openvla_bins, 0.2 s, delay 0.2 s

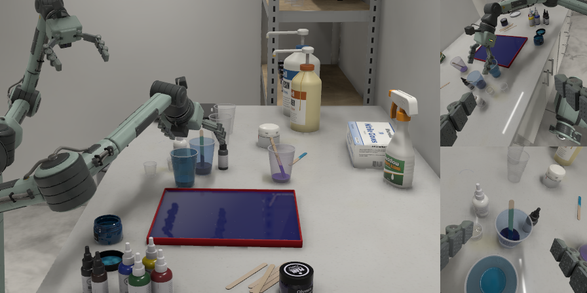R -55 -21 1509, 22 37 90, 96 9 -27, 115. L -348 -213 1563, 50 72 -49, -84 25 -48, 116. Camera 573, -1 -95 -32

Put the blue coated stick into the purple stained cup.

129 133 135 128 128 128 180 153 130 122 126 108 135 255
